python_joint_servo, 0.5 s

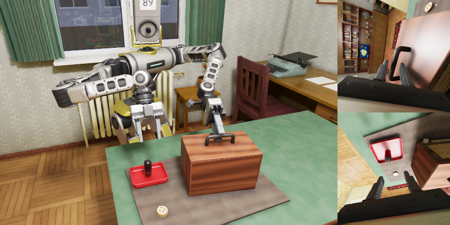R joints 83 66 -71 116 -111 95 -110, 465 -323 183, 38 -18 -91, 41 91 0, 55. L joints 104 -3 -118 68 -139 28 -4, 639 -151 204, 76 -50 -42, -35 23 -91, 30. Torso joints 363. Base. Camera 1040 -753 641, -66 60 -45, 67 74 0
right.servo_j([1.456, 1.157, -1.241, 2.020, -1.933, 1.657, -1.921])
right.gripper.move(0.055)
left.servo_j([1.823, -0.058, -2.065, 1.180, -2.418, 0.480, -0.074])
left.gripper.move(0.030)
torso.move(0.363)
base.move(0.000, 0.000, 0.000)

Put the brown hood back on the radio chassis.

right.servo_j([1.456, 1.157, -1.242, 2.020, -1.934, 1.656, -1.921])
left.servo_j([1.956, 0.100, -2.026, 1.505, -2.450, 0.608, 0.004])
